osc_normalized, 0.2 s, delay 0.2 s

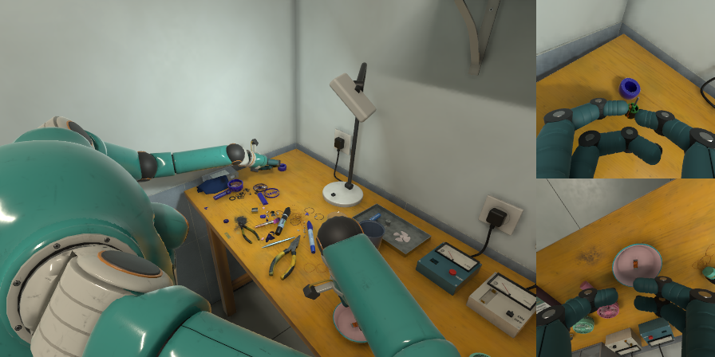R 424 -252 113, 26 -1 -97, 36 93 8, 16, tips 0 -17 129, 12 16 131, -12 16 131. L 685 426 43, 78 21 -59, 46 -83 31, 0, tips 0 19 129, 12 -6 129, -12 21 97. Camera 81 -499 690, 45 71 -54, 83 -56 -5

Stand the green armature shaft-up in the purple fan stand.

[0.000, 0.000, 0.000, 0.000, 0.000, 0.000, 0.74, 0.000, 0.000, 0.000, 0.000, 0.000, 0.000, 0.000, 0.000, 0.000, 0.120, 0.036, -0.015, 0.081, -0.007, -0.045, 1.00, 0.000, 0.000, 0.000, 0.000, 0.000, 0.000, 0.000, 0.000, 0.000]
